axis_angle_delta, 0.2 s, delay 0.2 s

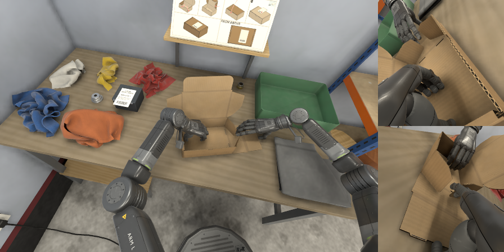R 579 -212 3, 4 19 -98, 18 96 20, 96, tips 15 15 107, 26 142 99, 4 139 111, -17 130 107, -35 112 93. L 599 82 19, 12 1 -99, 3 100 1, 57, tips 15 -11 125, 21 -82 125, 4 -83 125, -12 -83 121, -28 -85 109. Base. Camera 210 215 734, 54 -14 -83, -15 -99 6

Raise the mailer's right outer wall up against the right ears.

right position: 0.1 0.2 1.8; rotation: 0.99 -0.17 0.00 16.5; gripper: 9.6; thumb: 0.1 0.2 -0.1; index: 0.0 -0.1 0.0; middle: 0.0 0.7 -0.4; ring: 0.0 0.5 -0.2; little: -0.1 0.5 -0.3
left position: 0.0 0.0 -0.9; rotation: 0.97 -0.02 0.24 1.2; gripper: 6.1; thumb: 0.0 0.0 0.0; index: 0.0 -0.8 0.0; middle: 0.0 0.0 0.0; ring: 0.0 0.0 0.0; little: 0.0 0.0 0.0
base: 0.0 0.0 0.0
